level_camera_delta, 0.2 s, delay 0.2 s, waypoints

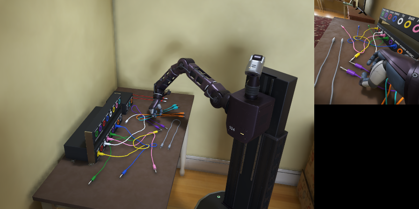R 18 995 1643, 30 90 -32, -74 0 -68, 14, tips 14 21 91, 14 58 91, 5 36 62, -8 34 56, -18 33 50. Base. Camera 1054, 1 48 88, 100 -1 0

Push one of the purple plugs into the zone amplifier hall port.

R505506496t500500500i500501500m500500500r500500499l500500500 B500500500
